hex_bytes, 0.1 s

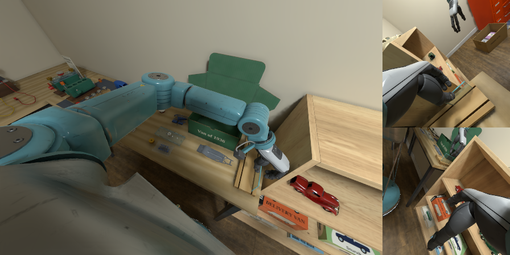R 431 474 -228, 0 100 1, -8 -1 100, 96, tips 15 -12 123, 21 106 124, 4 106 125. L 245 433 163, 0 100 0, -88 0 47, 16, tips 15 -31 124, 21 -62 125, 4 -62 125. Base. Head 35 50. Camera 1335, 0 77 64, 100 0 0

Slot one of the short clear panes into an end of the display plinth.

8008008008008008000008008008008008008008008008007F87FD86780180080ED70800800800800800800800800800800800800800800
